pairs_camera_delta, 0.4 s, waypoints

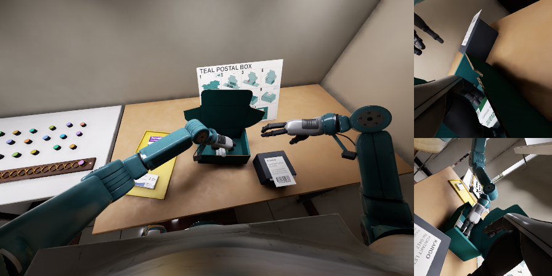R 266 0 515, -20 31 93, -95 -28 -11, 96, tips 15 -12 123, 21 105 124, 4 106 126. L 71 50 654, 1 30 95, -100 0 1, 52, tips 14 -13 125, 21 -80 125, 4 -81 126. Base. Head -6 54. Camera 1417, 0 -59 -81

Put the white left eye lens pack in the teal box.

R: position x=+0 y=+0 z=+1 thumb thumb_x=+0 thumb_y=+0 thumb_z=+0 index index_x=+0 index_y=+0 index_z=+0 middle middle_x=+0 middle_y=+0 middle_z=+0 | L: position x=-1 y=+4 z=+4 rotation rx=-0.1 ry=-0.4 rz=+0.3 grip=+16 thumb thumb_x=+1 thumb_y=+11 thumb_z=+0 index index_x=+0 index_y=-12 index_z=+1 middle middle_x=+0 middle_y=-11 middle_z=+0 | base forward=+0 left=+0 turn_left=+0.0
